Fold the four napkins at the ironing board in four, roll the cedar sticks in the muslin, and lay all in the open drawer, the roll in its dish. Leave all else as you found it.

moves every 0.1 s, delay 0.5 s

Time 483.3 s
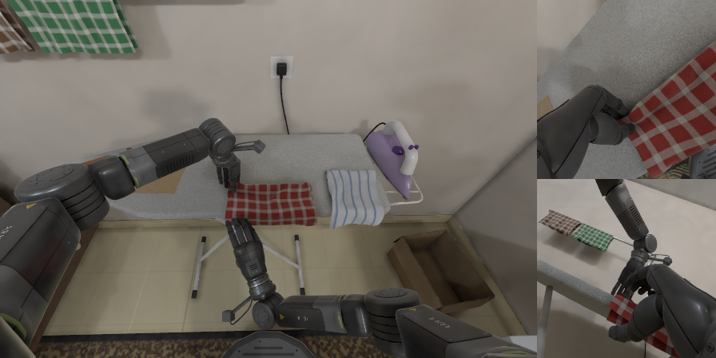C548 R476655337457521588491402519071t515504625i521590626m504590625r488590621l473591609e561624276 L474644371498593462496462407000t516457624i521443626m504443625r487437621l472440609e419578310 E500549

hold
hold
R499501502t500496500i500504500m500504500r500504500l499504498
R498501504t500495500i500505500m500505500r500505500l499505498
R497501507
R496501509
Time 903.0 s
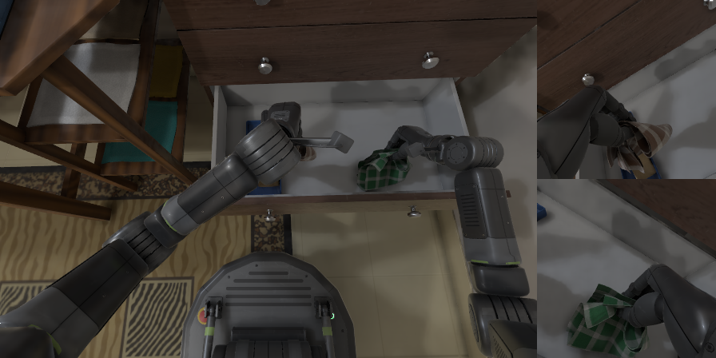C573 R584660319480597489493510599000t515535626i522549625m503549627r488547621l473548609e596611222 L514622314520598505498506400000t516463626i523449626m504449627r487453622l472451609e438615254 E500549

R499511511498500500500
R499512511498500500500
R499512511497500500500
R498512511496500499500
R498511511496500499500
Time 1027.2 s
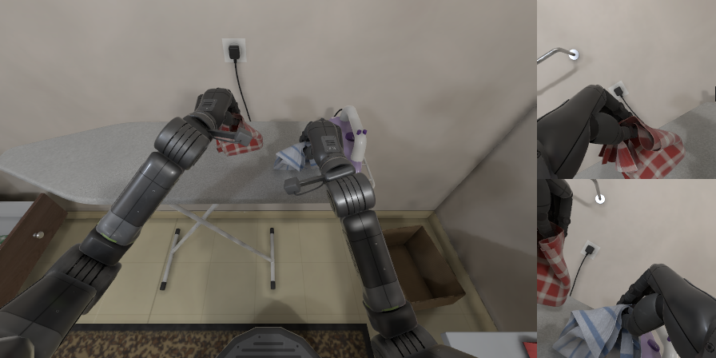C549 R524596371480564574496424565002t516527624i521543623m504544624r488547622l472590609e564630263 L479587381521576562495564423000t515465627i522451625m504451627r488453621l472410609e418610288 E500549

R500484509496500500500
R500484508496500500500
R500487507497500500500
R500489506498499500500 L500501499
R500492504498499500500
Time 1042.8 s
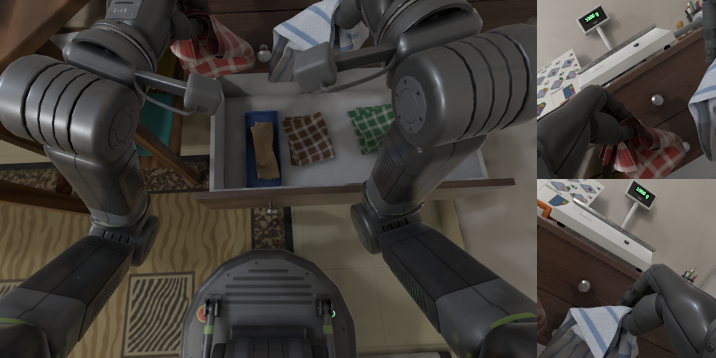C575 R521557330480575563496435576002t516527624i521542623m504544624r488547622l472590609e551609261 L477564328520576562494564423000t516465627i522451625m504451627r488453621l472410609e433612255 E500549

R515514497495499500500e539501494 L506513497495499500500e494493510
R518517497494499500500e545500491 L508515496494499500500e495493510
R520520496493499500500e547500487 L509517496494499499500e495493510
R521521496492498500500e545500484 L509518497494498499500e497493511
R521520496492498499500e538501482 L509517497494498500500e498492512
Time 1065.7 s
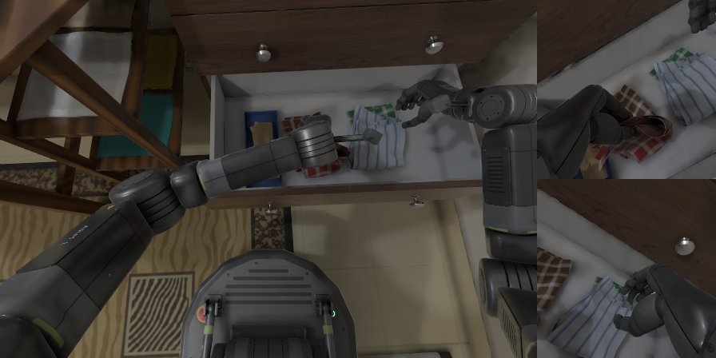C575 R585636332484599496493503600035t515522625i521572625m504572625r487572622l472575610e601606233 L536647316525596488499488401000t516465627i522450625m504451627r488453621l472410609e446603269 E500549

L497511512e510486513
L497510512499500499500e512485513
R499499499 L498509511499500499500e513485512
L497510511498500499500e514486510
L497511511
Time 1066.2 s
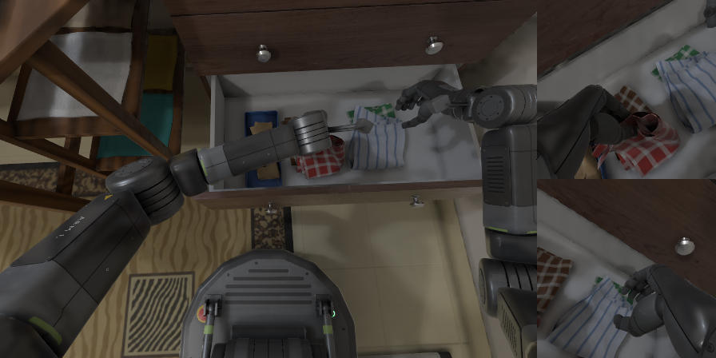C575 R585637332484599496493503600035t515522625i521572625m504572625r487572622l472575610e600606233 L536652322526595485498485401000t516465627i522450625m504451627r488453621l472410609e447599273 E500549

L497510512499500499500
L498510511499500499500
L497511510
L497511510499500499500
L497511510
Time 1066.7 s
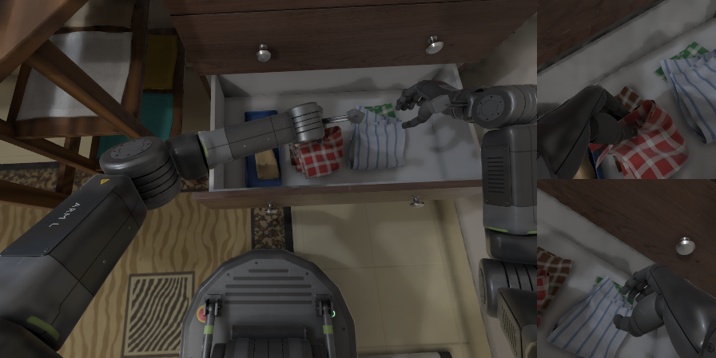C575 R585637331484599496493503600035t515522625i521572625m504572625r487572622l472575610e600606233 L535658328527594482498481402000t516465627i522450625m504451627r488453621l472410609e448592278 E500549

L498511510499500499500
L498510510
L497510510
L497509509500500499500
L497509508
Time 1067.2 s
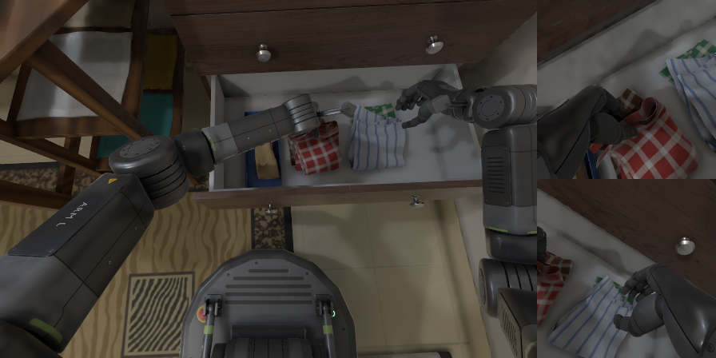C575 R585636331484599496493503600035t515522625i521572625m504572625r487572622l472575610e601606233 L534663334529594480498480402000t516465627i522450625m504451627r488453621l472410609e451592279 E500549

L497508507500500499500
L498506505
L497503503
L498501500
hold
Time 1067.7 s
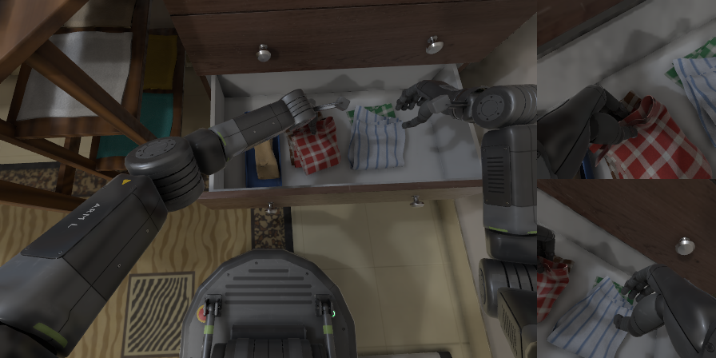C575 R585636331484599496493503600035t515522625i521572625m504572625r487572622l472575610e600606233 L533669340530593478497478402000t516465627i523450625m504451627r488453621l472410609e458591278 E500549

hold
hold
hold
hold
hold
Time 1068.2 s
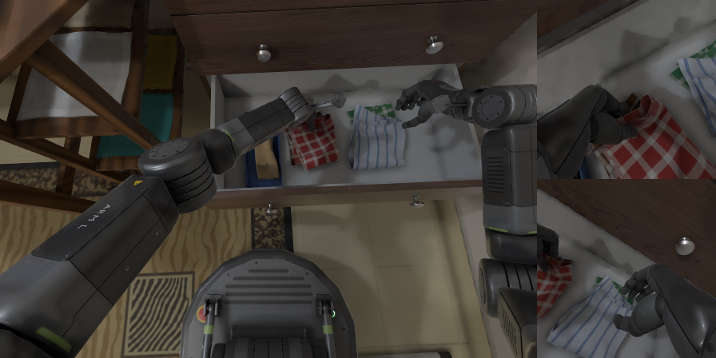C575 R585636331484599496493503600035t515522625i521572625m504572625r487572622l472575610e600606233 L533671342530593478497478402000t516465627i523450625m504451627r488453621l472410609e463590277 E500549

L498498498t501475492i498510496m501506496l500501500
L498498498501500499500t500485495i498502499m500498498r499495501l499502501
L498498499502499499500t500502498i499487501m500489499r499484502l500511501
L497499499503499499500t499513498i499480500m500479500r500480501l500512501
L498498499503500500500t500517498i499481500m500483499r499481500
L498498499503500500500i499487499m500486499r501490499
L499498500504500500500t500506499m500494499r500494499l500503499
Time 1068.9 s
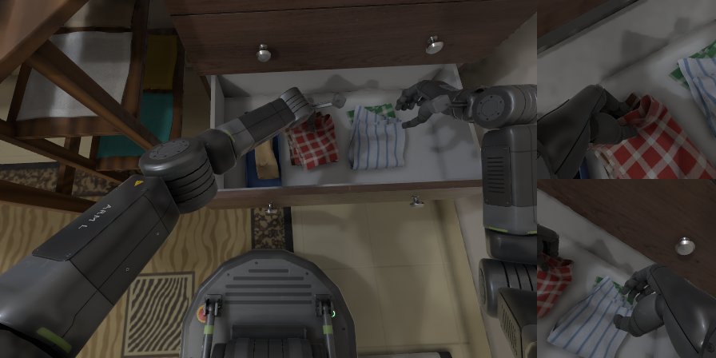C575 R585636331484599496493503600035t515522625i521572625m504572625r487572622l472575610e600606233 L533671343530593478497478402000t516465627i523450626m504451626r488453621l472411609e464590277 E500549

L498499501504500499500t500501500i500499499m500497500
L498499501503500499500
L498499501503500500500
L499498500504500500500
L499498500504500500500
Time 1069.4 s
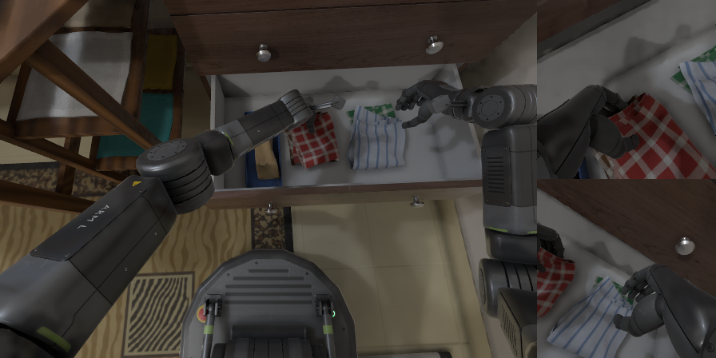C575 R585636331484599496493503600035t515522625i521572625m504572625r487572622l472575610e600606233 L533671344531594483498483402035t515478624i521428626m504429625r487430622l472423610e462590277 E500549

L498499501503500500500
L498499501503500500500
L498498501504500500500
L497499501504499500500
L498499501503499500500
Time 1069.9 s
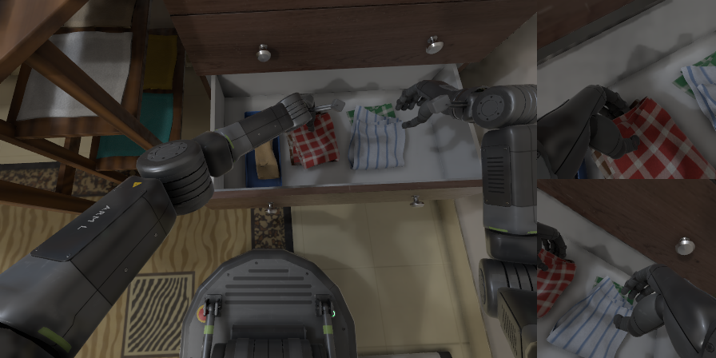C575 R585636331484599496493503600035t515522625i521572625m504572625r487572622l472575610e600606233 L533671346531594489497489401036t515478624i521428625m504428625r487428621l472425609e462591277 E500549

L498499501503500500500
L498498501
L498498500502500500500
hold
hold
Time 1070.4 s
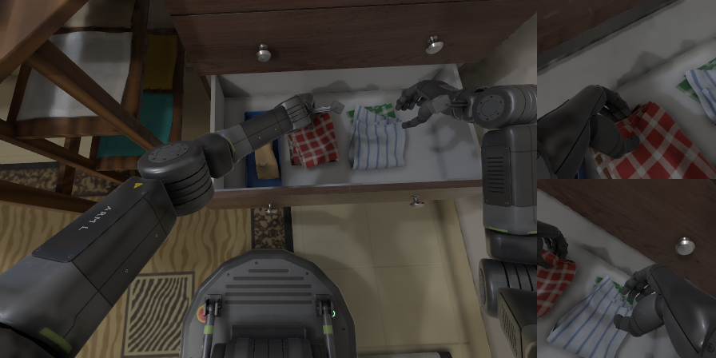C575 R585636331484599496493503600035t515522625i521572625m504572625r487572622l472575610e601606233 L533671348531595495498495400036t515478624i521428625m504427625r487428621l472425609e462591276 E500549

hold
L498495497
L498490497501500501500
L498484496e497494506
L498481495502500501500e494493507
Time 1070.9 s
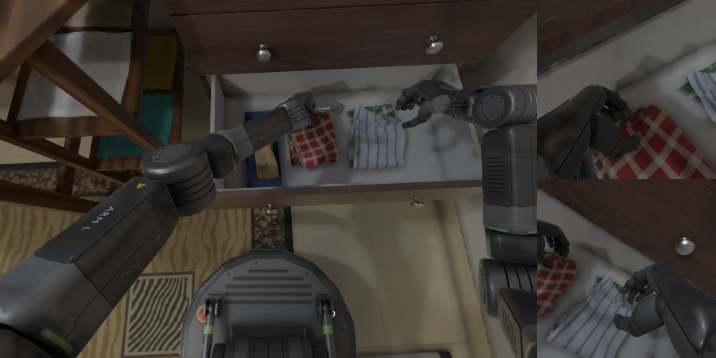C575 R585636331484599496493503600035t515522625i521572625m504572625r487572622l472575610e600606233 L533671349531595497498498400036t515478624i521428625m504427625r487428621l472425609e463591276 E500549

L497478495503500501500
L497477494502500502500
L496477492502500502500
L495477490502500502500
L493479488502500502500
L493479486502500502500
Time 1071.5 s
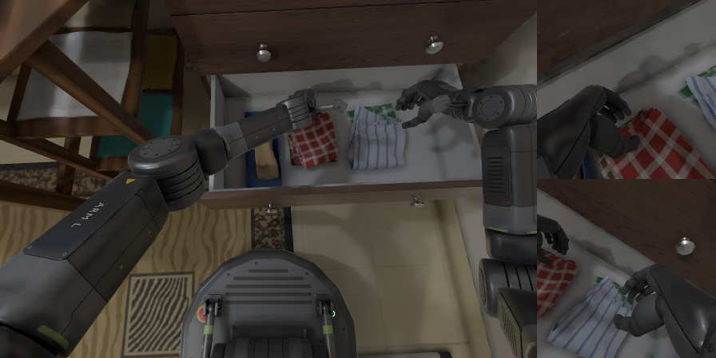C575 R585636331484599496493503600035t515522625i521572625m504572625r487572622l472575610e600606233 L533666349530596499498499400036t515478624i521428625m504427625r487428621l472425609e458590278 E500549

L492482485501499502500
L492485485501499501500e494496504
L492489488501500501500
L494492491501500501500
L497495494
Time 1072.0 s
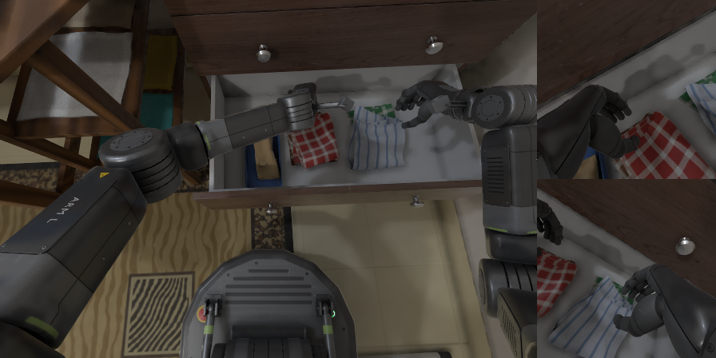C575 R585637331484599496493503600035t515522625i521572625m504572625r487572622l472575610e600606233 L531655345526596503498504400036t515478624i521428625m504427625r487428621l472425609e448589281 E500549

hold
hold
hold
Le511504497
L500500499e513515489
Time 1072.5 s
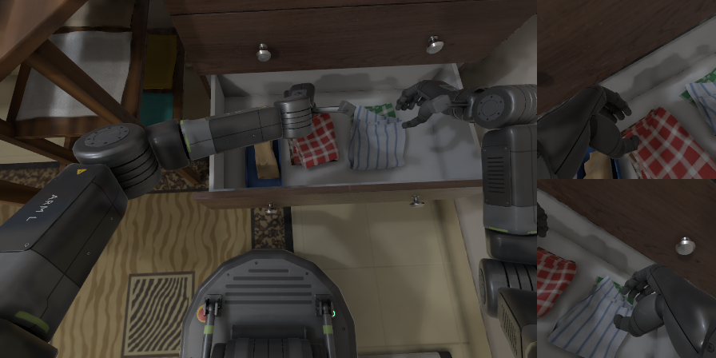C575 R585636331484599496493503600035t515522625i521572625m504572625r487572622l472575610e601606233 L527647339524597506499506400036t515478624i521428625m504427625r487428621l472425609e440588282 E500549

Le516523482
Le518525478
Le520523478
Le522522477
Le524520477
Le526517477
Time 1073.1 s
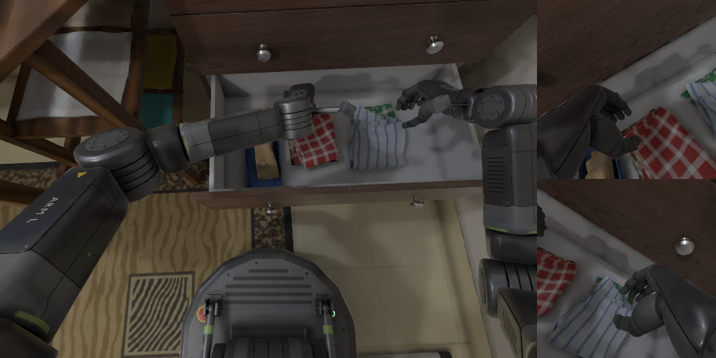C575 R585636331484599496493503600035t515522625i521572625m504572625r487572622l472575610e601606233 L527646339524597506499506400036t515478624i521428625m504427625r487428621l472425609e440591280 E500549

L500500499e528514477
Le530512477
Le525506484
hold
hold
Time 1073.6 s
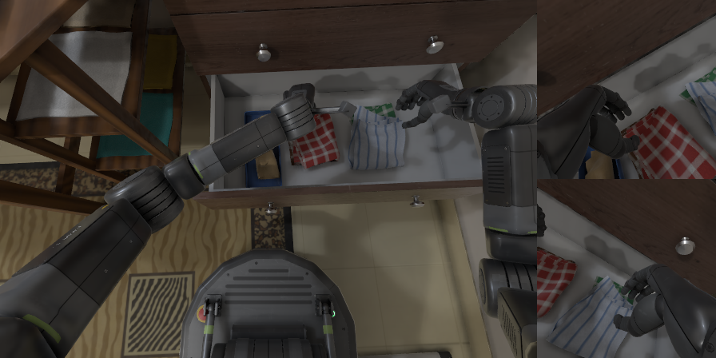C575 R585636331484599496493503600035t515522625i521572625m504572625r487572622l472575610e601606233 L527647339523597505499506400036t515478624i521428625m504427625r487428621l472425609e446603268 E500549

hold
R496497499t500496499i500504500m500504500r500503500l500503500 L495496498501500500500t500505500i500495500m500495500r500494500l500495500
R494493499502499501500t500491499i500509500m500509500r500509500l500508500 L492490495502500500500t500511500i500489500m500490500r500489500l501491500e495498505
R490488499504499501500t500486500i500514500m500514500r500513500l500514500 L487485491503500501500t500516500i500484500m500485500r500485500l501488500e487498507
R487486498505500501500t500483500i500517500m500517500r500516500l501513499 L485481489504500501500t500518500i500482500m500483500r500483500l501487499e481496510
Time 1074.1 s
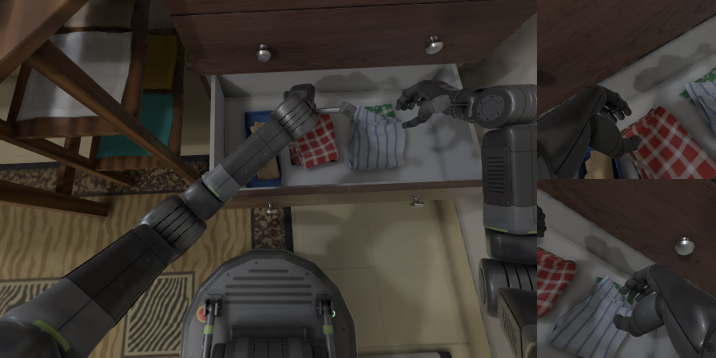C575 R585636331484599496493503600035t515522625i521572625m504572625r487572622l472575610e600606233 L527647339523597505499506400036t515478624i521428625m504427625r487428621l472425609e454610258 E500549

R484482498506500501500t500482500i500518500m500518500r500518500l501513497 L482477488504500501500t500518500i500486500m500482500r500484500l500484495e479495509
R482480498506499501500t501482499i500517500m500518500r500519500l500513494 L480474487505500501500t500518499i500483499m500482500r500485500l499485494e482497506
R481479497506499501500t501485498m500515500r500516499l500511495 L480473487505500501500t500513499i500487499m500487500r500486500l499489495e486499502
R480480497506499502500t500490499i500508499r500509499 L480475488505500501500l499494497
R480479498507500502500l499507496 L480474491505500501500l500497498
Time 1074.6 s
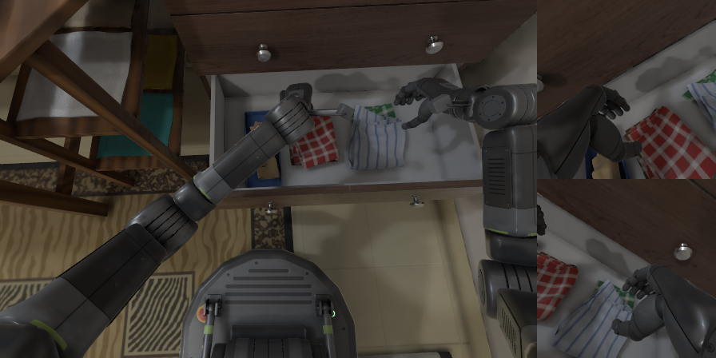C575 R583633331483598499492499600056t515511624i521583626m504583625r487583622l472587610e600606232 L524642337522597508499509400060t515490624i521415625m504416625r487415622l473414609e450610258 E500549

R479478498507500502500r500501500 L480474492505500501500
R477478498507500501500 L481473493505500501500l500499499
R477478498507499500500 L481474493505500501500
R476477498507499500500 L481474494506500501500e492495505
R476476498507500500500e489505505 L481475495507500500500e491495505
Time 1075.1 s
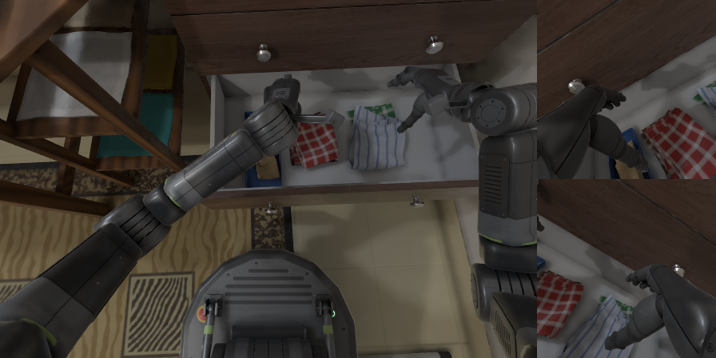C575 R574623331480597510492488599096t515488623i521604625m504606625r487606621l473601604e598608231 L514629331521596517499518402096t515512623i521394624m504395625r487393622l472397603e437610258 E500549

R474476498507500500500 L481474495507500500500e494497502
R473477498507500500500 L481475495507500500500e498500500
R473475498507500501500 L481474495507500500500
R473475498507500501500 L481475496506500500500
R473475498507500500500 L482474497506500500500
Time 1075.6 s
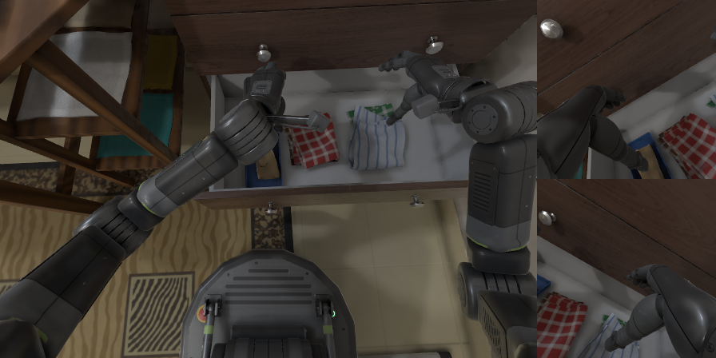C575 R563612331479595522492476597096t515488623i522606624m504606625r487607621l473602604e595610231 L505615328519594527499527404096t515512623i521394624m504394625r487393622l473399604e429610257 E500549

R473476498507500500500 L483474497507500500500
R474476498507499500500 L482475497507500500500
R475476498507499500500 L482474497507500500500
R474476498508500500500 L483474498507500500500e496491511
R474476498508500500500 L484474498507500500500e496490512
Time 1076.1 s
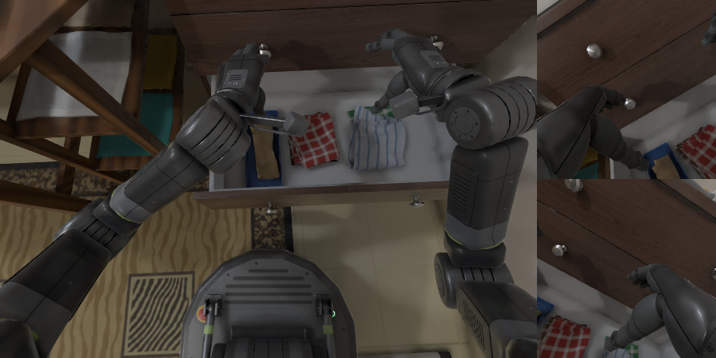C575 R550599330478592534492464593096t515488623i522606624m504606625r487607621l473602604e587613236 L496602327519591538499539408096t515512623i521394624m504394625r487393622l473399604e422609256 E500549

R474475498508500500500 L483473499507499500500e497490512
R475475498507500500500 L484473499507500500500
R475476498507500500500 L484473500507500500500
R476476499507500500500 L484474500507500500500
R477477499507500501500e497495513 L486476500506500500500
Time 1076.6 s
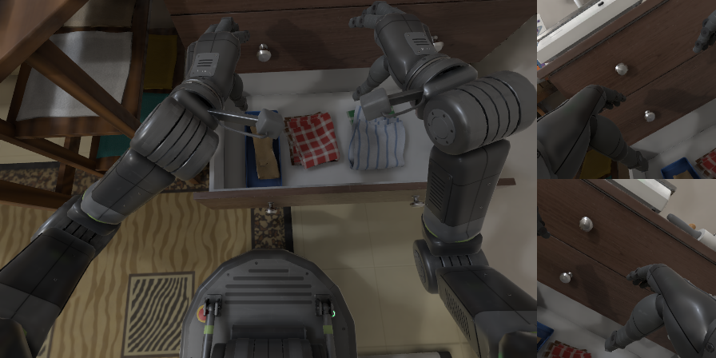C575 R538586330478586545492452588096t515488623i522606624m504606625r487607621l473602604e579614243 L488588326519585549499550413096t515512623i521394624m504394625r487393622l473399604e416606256 E500549

R479479498507500501500e506492513 L488478500506500500500
R484485498505500500500 L490482500505500500500
R488489499504500500500 L492488499504500500500
R492494499 L495494500
L497498500
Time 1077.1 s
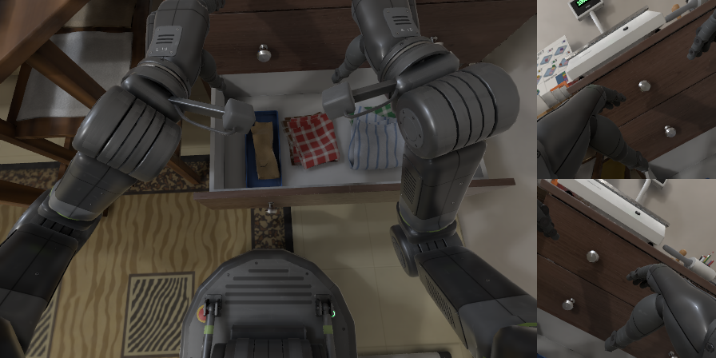C575 R526573330478580556492441581096t515488623i522606624m504606625r487607621l473602604e570613251 L480574326518579559499560420096t515512623i521394624m504394625r487393622l473399604e410602259 E500549

hold
hold
hold
hold
hold
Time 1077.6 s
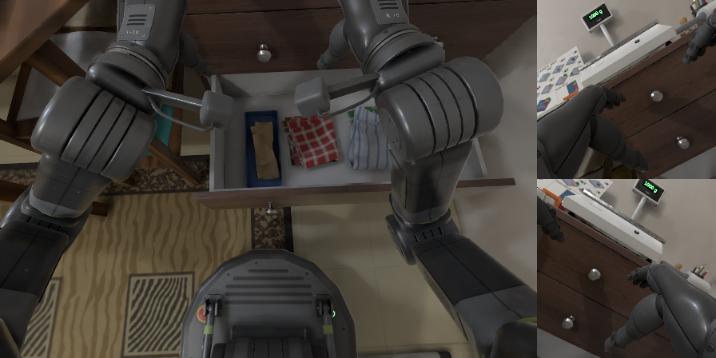C575 R520567330477576561493436576096t515488623i522606624m504606625r487607621l473602604e568611257 L477567327518575564498565424096t515512623i521394624m504394625r487393622l473399604e408599260 E500549

R499502499
hold
hold
hold
hold
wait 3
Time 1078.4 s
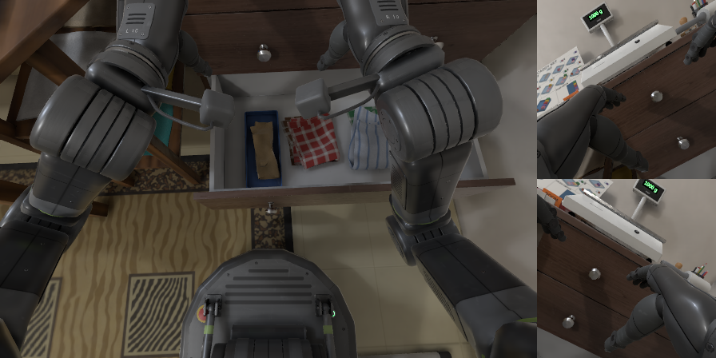C575 R520567330477576561493436576096t515488623i522606624m504606625r487607621l473602604e568611256 L477566327518575564498565424096t515512623i521394624m504394625r487393622l473399604e408599260 E500549

R498500499
R498497499 L499498499
R498492499e506493494 L499493499e514495503
R499486499501500499500e505486488 L498486498501500500500e517491496
R499481498e505480483 L498482498e517486491
R498481498e505477482 L498481498e516481490
R498477499500500500500e505473483 L499478499e516477491
R499473498e505470485 L498474499e516474492
R499473499e505470487 L498473499501500500500e516473494
R498474499e506471488 L498475499e515474495
R498477499e507472487 L499478499e514474495
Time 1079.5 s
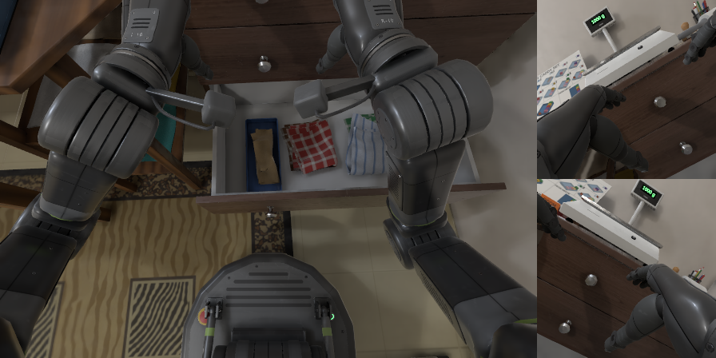C573 R520568333477575562493435576096t515488623i522606624m504606625r487607621l473602604e566612258 L477567330518574564498566425096t515512623i521394624m504394625r487393622l473399604e410602261 E500549

R498479499e508473486 L499480499e513474495
R498479499e507473486 L498479499e513473496
R499480499e507473486 L498480500e512473495
R499479499e507473487 L498480499e512473496
R499478500e507472489 L498478499e513473497
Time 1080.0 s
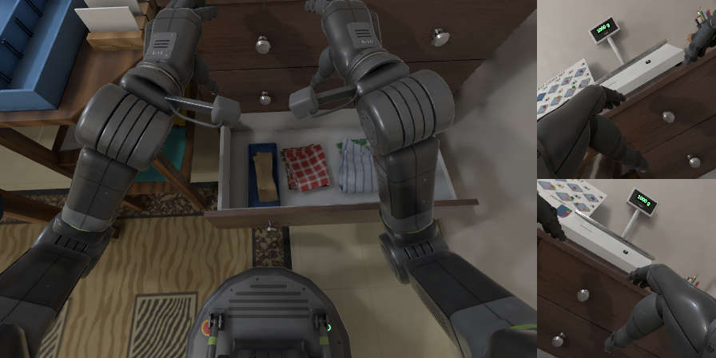C567 R520572344477575562493435576096t515488623i522606624m504606625r487607621l473602604e565615263 L476571341518574565498566425096t515512623i521394624m504394625r487393622l473399604e413608265 E500549

R498479499e507473489 L499479499e514474498
R498480499e508474489 L499481500e513474498
R498480499e507474490 L498481500e513475499
R499480500e507474491 L498480500e514475499
R499480500e507474491 L498480499e514474499
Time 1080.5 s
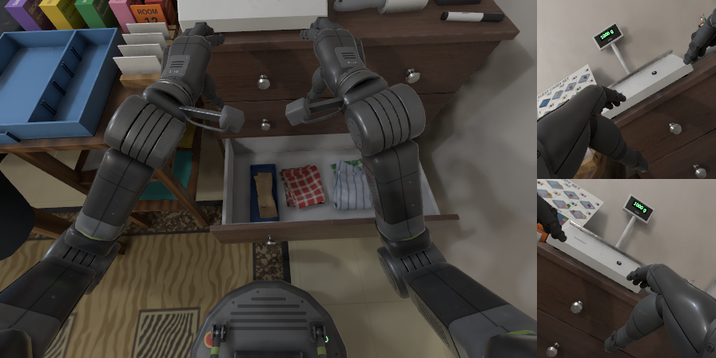C562 R519577353477575562493435576096t515488623i522606624m504606625r487607621l473602604e564617268 L476576350518574565498566425096t515512623i521394624m504394625r487393622l473399604e414611268 E500549

R499479499e507474492 L498480499e514474500
R498480499e507474492 L498480499e514475501
R498479499e507474493 L499479499499500500500e515475502
R498481499e508474492 L499481499e514475501
R499480499e507474493 L498481500e514475501
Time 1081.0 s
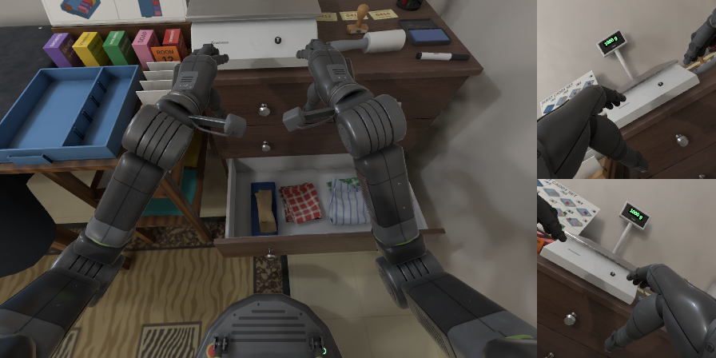C558 R519580362477575562493435576096t515488623i522606624m504606625r487607621l473602604e564618272 L476580359518574565498566425096t515512623i521394624m504394625r487393622l473399604e416613272 E500549

R499481500e507475494 L498481500e514476501
R498479500e507475495 L498480499e514476502
R498480499e507475496 L498480499e515476502
R498480499e507475495 L498480499e515476502
R499481499e507476495 L499481499e515477502
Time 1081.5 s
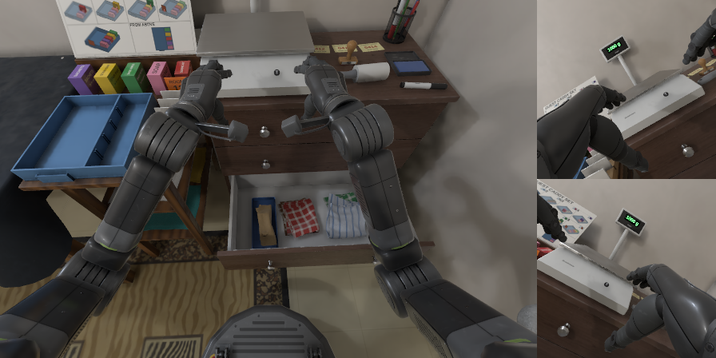C554 R519583369477575562493435576096t515488623i522606624m504606625r487607621l473602604e563618276 L476583366518575564498565424096t515512623i521394624m504394625r487393622l473399604e417614276 E500549

R498481499e506476496 L498481499e515477503
R498481499499500500500e506476497 L498481500e516477503
R498480499e506476497 L498480500e517477503
R499481499e507476496 L499482499499500499500e518478502
R499485499e507478494 L499485499e517479500
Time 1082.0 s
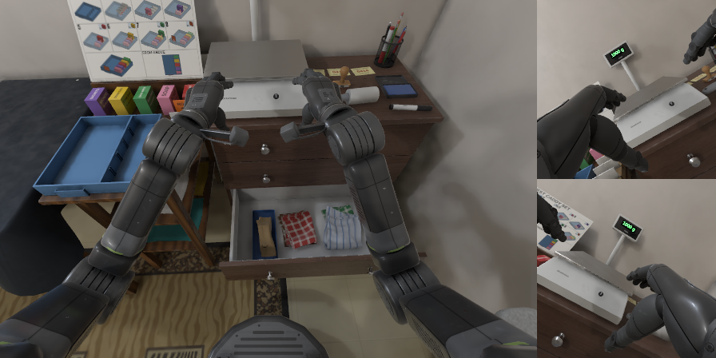C552 R519585375477575562493435576096t515488623i522606624m504606625r487607621l473602604e562619279 L476585372518575564498565424096t515512623i521394624m504394625r487393622l473399604e419616278 E500549

R498489499e507483494 L498490499e516483500
R498493500e506489496 L498493499e517490502
Re507496499 Le517497504
hold
hold
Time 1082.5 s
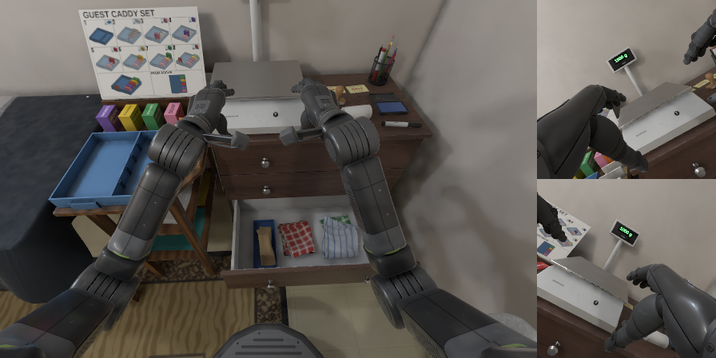C550 R519587379477576561493436576096t515488623i522606624m504606625r487607621l473602604e561619281 L475586376518575564498565424096t515512623i521394624m504394625r487393622l473399604e422617279 E500549

hold
hold
hold
hold
hold
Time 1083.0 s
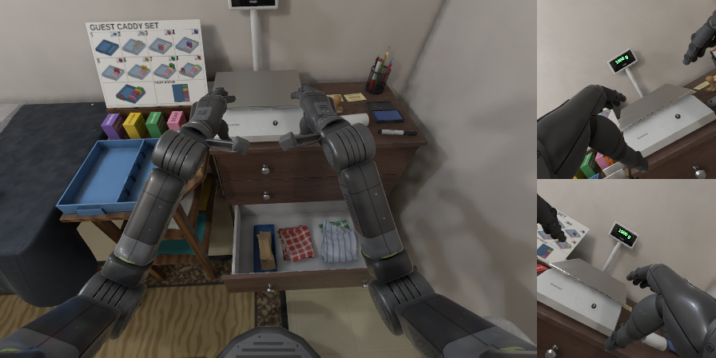C549 R519590380477576561493436576096t515488623i522606624m504606625r487607621l473602604e559620280 L475589377518575563498565424096t515512623i521394624m504394625r487393622l473399604e424619278 E500549

hold
hold
hold
hold
hold
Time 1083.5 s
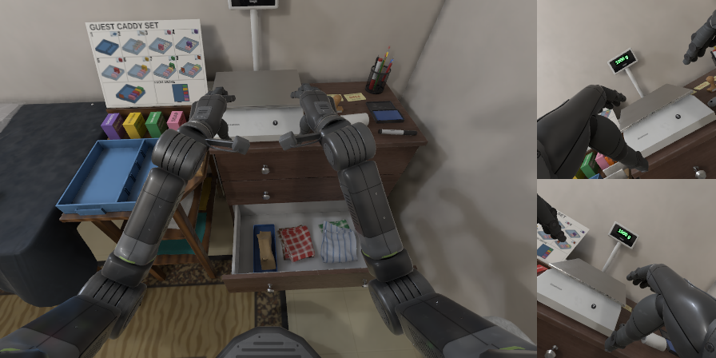C549 R519589380477576561493436576096t515488623i522606624m504606625r487607621l473602604e559620280 L475589377518575563498565424096t515512623i521394624m504394625r487393622l473399604e424619278 E500549

hold
hold
hold
hold
hold
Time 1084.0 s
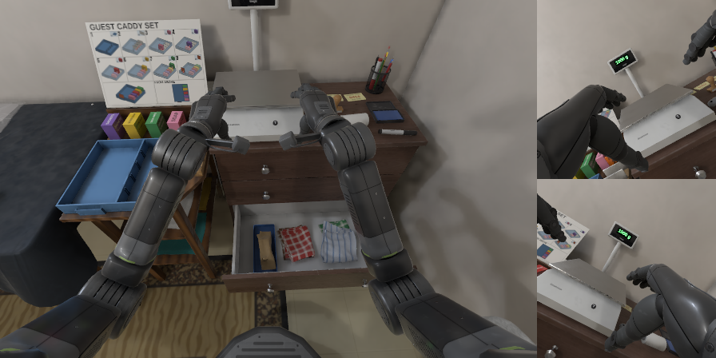C549 R519589380477576561493436576096t515488623i522606624m504606625r487607621l473602604e559620280 L475589377518575563498565424096t515512623i521394624m504394625r487393622l473399604e424619278 E500549

done
